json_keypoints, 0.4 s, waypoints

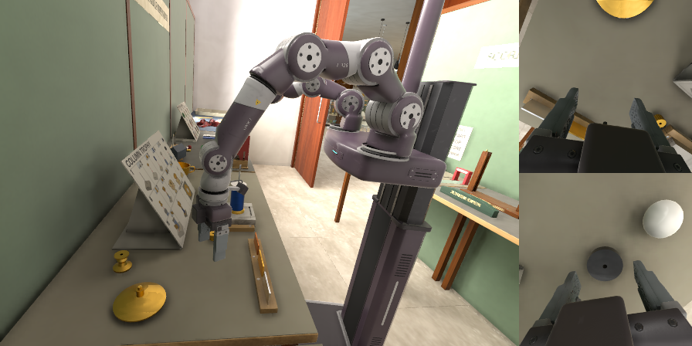R 559 -276 48, 0 0 -100, -63 -78 0, 78. L 483 333 100, 0 -1 -100, 60 -80 0, 76. Base. Camera 390 859 484, -1 -94 -33, -99 -3 11
{"right": {"points": [559.3, -276.1, 168.2, 590.3, -238.0, 48.2, 528.5, -314.0, 48.2]}, "left": {"points": [483.2, 333.7, 220.0, 511.7, 294.8, 100.2, 453.9, 371.1, 99.9]}, "base": [0.0, 0.0, 0.000]}

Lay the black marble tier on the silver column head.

{"right": {"points": [561.4, -276.1, 134.3, 592.3, -238.0, 14.3, 530.5, -314.0, 14.3]}, "left": {"points": [483.2, 333.3, 219.9, 511.7, 294.7, 100.0, 453.9, 370.9, 99.9]}, "base": [0.0, -0.1, 0.000]}
